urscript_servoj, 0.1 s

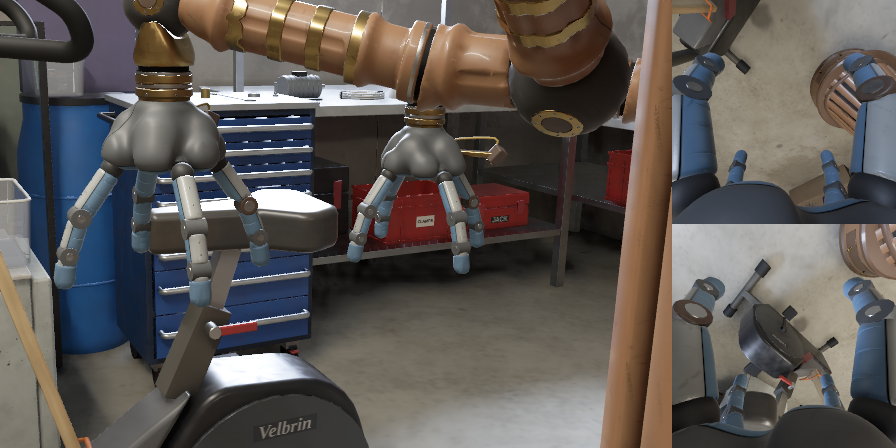R joints 45 51 -81 91 50 -97 -50, 698 -219 843, 0 0 -100, 0 100 0, 195, tips 0 -110 179, 109 0 179, 0 109 179, -109 0 179. L joints -67 55 96 120 -57 -102 38, 546 217 902, 0 0 -100, 0 -100 0, 195, tips 0 110 179, 110 0 179, 0 -110 179, -110 0 179. Torso joints 403. Camera -327 479 1163, 86 -46 -23, -47 -88 3
servoj([0.7830, 0.8825, -1.4135, 1.5826, 0.8764, -1.6977, -0.8734]) # right
rq_move(0) # right
set_thumb([0.000, -0.110, 0.179]) # right
set_index([0.109, 0.000, 0.179]) # right
set_middle([0.000, 0.109, 0.179]) # right
set_ring([-0.109, 0.000, 0.179]) # right
servoj([-1.1718, 0.9675, 1.6809, 2.0989, -0.9901, -1.7788, 0.6706]) # left
rq_move(0) # left
set_thumb([0.000, 0.110, 0.179]) # left
set_index([0.110, 0.000, 0.179]) # left
set_middle([0.000, -0.110, 0.179]) # left
set_ring([-0.110, 0.000, 0.179]) # left
set_torso([0.403])

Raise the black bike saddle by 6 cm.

servoj([0.7823, 0.8862, -1.4096, 1.5888, 0.8804, -1.7049, -0.8701]) # right
servoj([-1.1706, 0.9710, 1.6734, 2.1031, -0.9968, -1.7848, 0.6687]) # left
set_torso([0.379])
